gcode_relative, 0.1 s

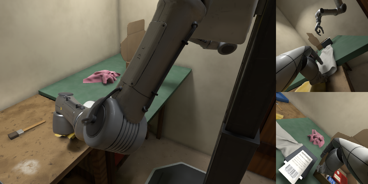R 434 -282 973, -1 0 -100, 99 16 -1, 17, tips 15 28 134, 17 74 136, 7 47 80, -11 43 71. L 451 174 809, 9 -51 -85, -14 84 -52, 23, tips 14 -24 134, 16 -79 135, 7 -47 81, -11 -43 71. Base. Camera -27 700 1350, 41 -77 -50, -88 -48 3

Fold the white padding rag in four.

T1 G91 G1 X0.0 Y0.0 Z0.0 A0.0 B0.0 C0.0 S16.6
T2 G91 G1 X0.0 Y0.0 Z0.0 A0.0 B0.0 C0.0 S17.6
